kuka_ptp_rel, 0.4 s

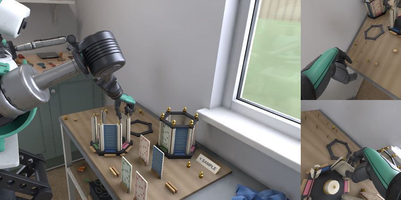R joints 127 18 -127 108 66 -45 90, 501 33 152, -2 6 -100, 96 26 0, 20, tips 16 30 124, 22 66 125, 5 64 124, -10 40 66, -21 39 60. L joints 133 94 -116 103 102 -64 -21, 471 423 237, -1 0 -100, -88 48 1, 20, tips 15 -22 124, 15 -72 125, 6 -43 74, -9 -40 66, -22 -39 59. Torso joints 232. Base. Camera 119 -873 637, 46 80 -38, 87 -48 4

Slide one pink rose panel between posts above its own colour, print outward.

R: PTP_REL {A1 0.40, A2 0.35, A3 0.21, A4 0.24, A5 0.56, A6 -0.15, A7 -0.51}
R: GRIP(23.2)
R: SET_thumb({thumb_x -1.1, thumb_y -1.1, thumb_z 1.0})
R: SET_middle({middle_x 0.7, middle_y 1.6, middle_z 0.7})
L: GRIP(19.6)
